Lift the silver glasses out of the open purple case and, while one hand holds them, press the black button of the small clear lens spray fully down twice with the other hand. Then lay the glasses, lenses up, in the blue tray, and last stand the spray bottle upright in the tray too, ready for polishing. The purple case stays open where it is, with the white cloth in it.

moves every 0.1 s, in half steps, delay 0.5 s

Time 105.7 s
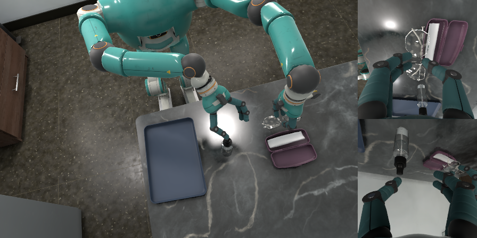C563 R515680326546574451573500568066t500458646i512541646m488541646e419646381 L557694336500600500520500402020t500518645i512481646m488482646e546647410

R499572498t500505500i500495500m500495500
R502566499t500505500i500495500m500495500
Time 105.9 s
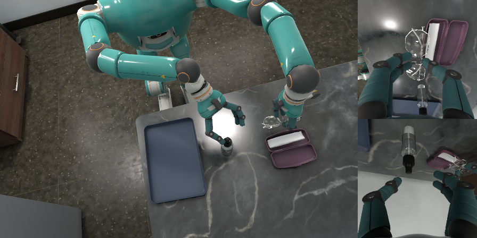C563 R511681322546574451573500568066t500458646i512541646m488541646e415647379 L557694336500600500520500402020t500518645i512481646m488482646e546647410

R501556502i500498500m500498500e498520494
R501542502t500507500i500495500m500495500
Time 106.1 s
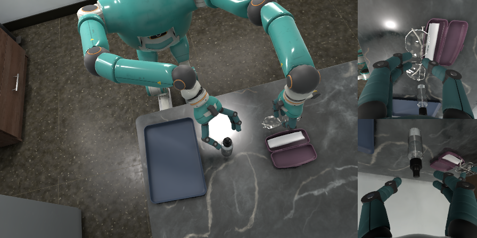C563 R509686320546574451573500568066t500458645i512541646m488541646e414649378 L557694336500600500520500402020t500518645i512481646m488482646e546647410

R500522500t500502500i500498500m500498500
Rt500507499i500494499m500494499
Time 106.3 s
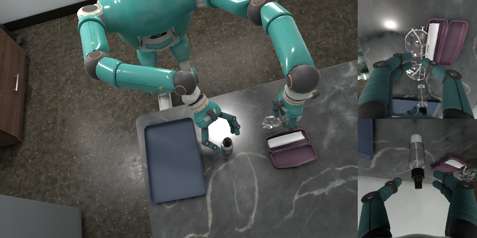C563 R509694320546574451573500568061t500460645i512538646m488538646e413653377 L557694336500600500520500402020t500518645i512481646m488482646e546647410

Rt500498500i500501500m500501500
Rt500503500i500497500m500497500
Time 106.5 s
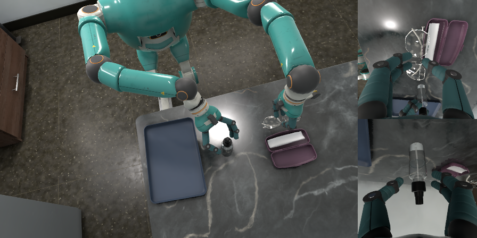C563 R509700320546574451573500568057t500463645i512536646m488536646e413656376 L557694336500600500520500402020t500518645i512481646m488482646e546647410

Rt500510501i500489501m500489501
hold
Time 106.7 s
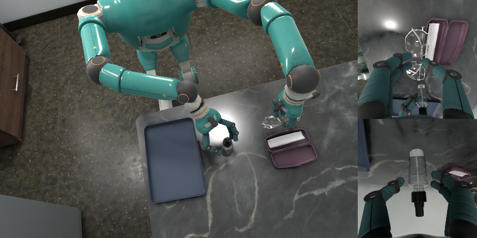C563 R509703320546574451573500568051t500466645i512534646m488534646e413657376 L557694336500600500520500402020t500518645i512481646m488482646e546647410

Rt500510500i500489500m500489500
Rt500503499i500499499m500498499
Rt500508497i500496498m500494498
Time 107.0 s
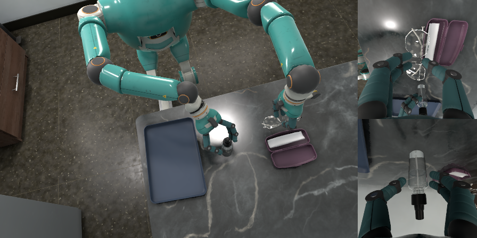C563 R509703320546574451573500568049t500467645i512533646m488533646e413657376 L557694336500600500520500402020t500518645i512481646m488482646e546647410

Rt500513495i500493497m500491497
Rm500490497
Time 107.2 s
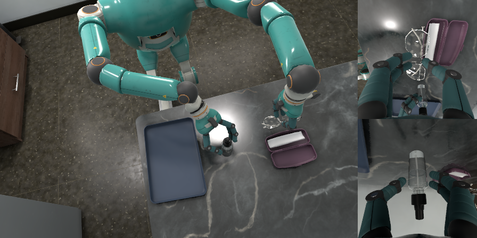C563 R509703320546574451573500568038t500472646i512528647m488528647e413657376 L557694336500600500520500402020t500518645i512481646m488482646e546647410

Rt500514496i500490498m500488497
Rt500513496
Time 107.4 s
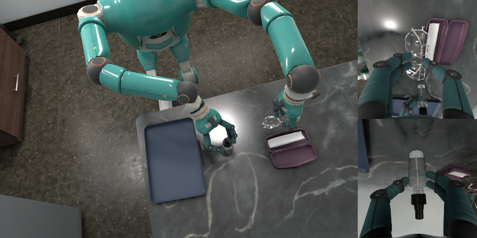C563 R509703320546574451573500568034t500474646i512524647m488526648e413657376 L557694336500600500520500402020t500518645i512481646m488482646e546647410

hold
Ri500490497
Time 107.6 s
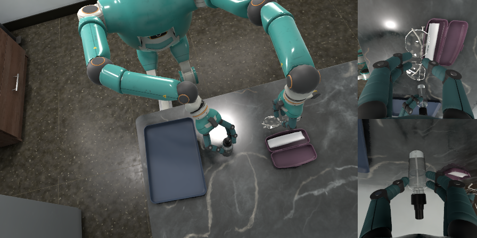C563 R509703320546574451573500568034t500475646i512525647m488526647e413657376 L557694336500600500520500402020t500518645i512481646m488482646e546647410

hold
R500496500 L496500499500498500500
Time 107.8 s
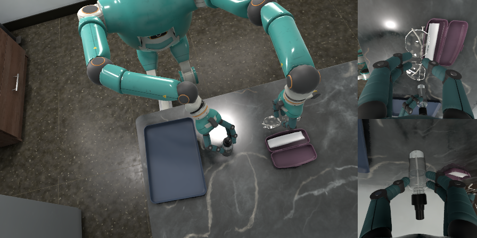C563 R509703320546574451573500568033t500476645i512525646m488526647e413657376 L557694336500600500520500402020t500518645i512481646m488482646e546647410

R500478500 L476500498501488502500
R497456499 L454502495501478504500
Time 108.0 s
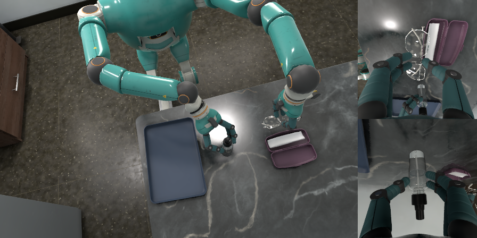C563 R509703320546574451573500568033t500476645i512525647m488526647e413657376 L557694336500600500520500402020t500518645i512481646m488482646e546647410

R490444497 L436502493503470503500e481490494
R480446490 L428502493504466505500e478488491
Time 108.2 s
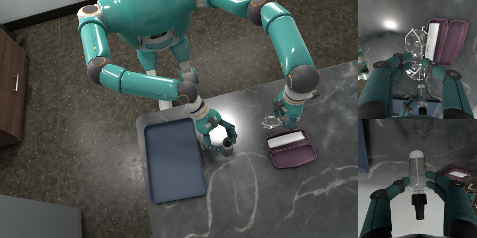C563 R509703320546574451573500568033t500476645i512524647m488526647e413657376 L557694336500600500520500402020t500518645i512481646m488482646e546647410

R459464480 L423502493504464505500
R436484469 L425504492502462506500
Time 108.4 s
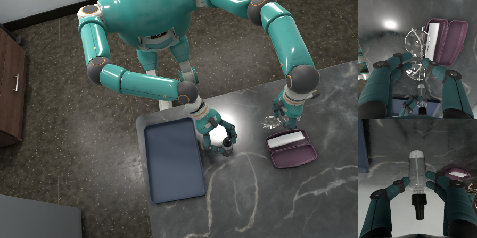C563 R509702320546574451573500568032t500476645i512524647m488526647e413656376 L556694336500600500522500402020t500518645i512481646m488482646e546647410

R419498462e430500486 L423502491502462506500
R407504458e422498489 L423502493504464505500
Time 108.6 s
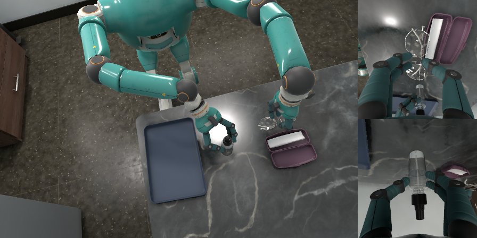C563 R509697320546574451573500568032t500476645i512524647m488526647e412654376 L550694336499600501531501405020t500518645i512481646m488482646e544646409

R402506456 L423502493504464505500
R403506453 L426502494502464506500
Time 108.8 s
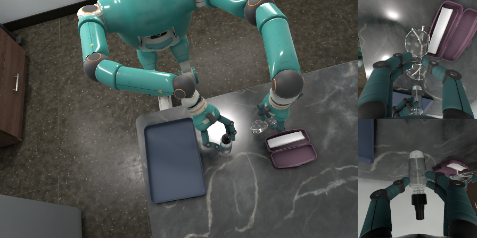C563 R506691319546574451573500568032t500476645i512524647m488526647e409652376 L542694335497600502544503410020t500518645i512481646m488482646e542645408

R403504453 L426504494502462506500
R404504455 L423504493504462505500
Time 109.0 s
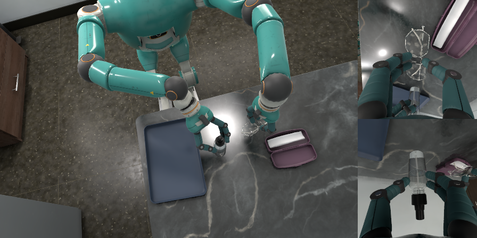C563 R498690315546574451573500568032t500476645i512524647m488526647e402652374 L534695334495600502556505417020t500518645i512481646m488482646e540644407

R406504456e444508503 L423502493504464505500
R414506460e451506504 L425502492502464506500
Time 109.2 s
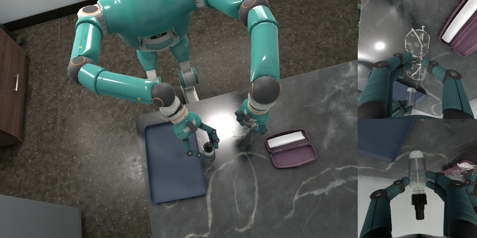C563 R488691310546574451573500568032t500476645i512524647m488526647e393652373 L526695333493600503566507426020t500518645i512481646m488482646e537644405

R434502470e463506504 L425502492502464506500
R455502480 L426504494504464505500
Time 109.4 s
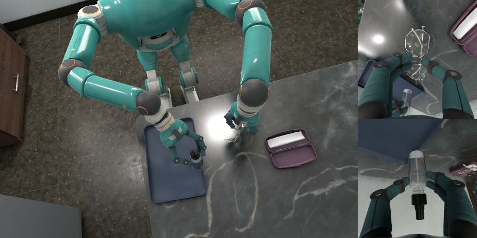C563 R478692305546574451573500568032t500476645i512524647m488526647e385654373 L518695333490600503576509436020t500518645i512481646m488482646e534644404

R477502489 L425504492502462506500
R492502496 L425502492502462506500
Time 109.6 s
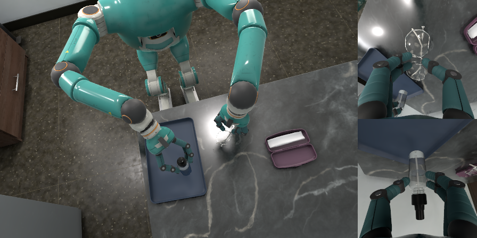C563 R467692300546574451573499568032t500476645i512524647m488526647e379655373 L509696332489599503584511447020t500518645i512481646m488482646e531644403

L426504494502464506500
R500498500498502501500 L426510494504464505500
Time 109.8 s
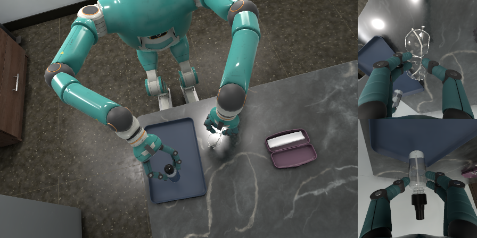C563 R459692296546574451573499568032t500476645i512524647m488526647e375656373 L501696331486599502590513459020t500518645i512481646m488482646e527643401

L432522494504468505500
R500498500500500500500 L444534496501474504500
